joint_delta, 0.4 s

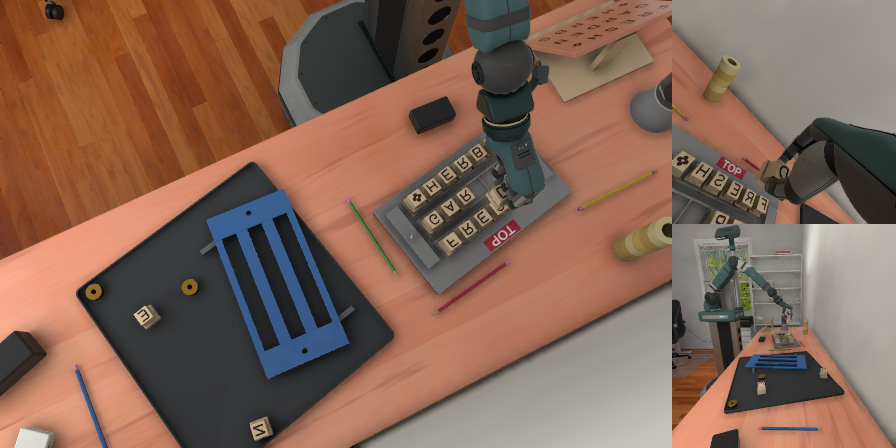R joints -84 36 98 6 -8, 113 633 950, 8 5 -100, 0 100 5, 13, tips 16 26 125, 15 64 126, 6 44 70. Torso joints 637. Base. Camera 480 767 1849, -10 -22 -97, -90 44 0

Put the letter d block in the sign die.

R481530631313481487t500505499i501496499m500500500 B500500500
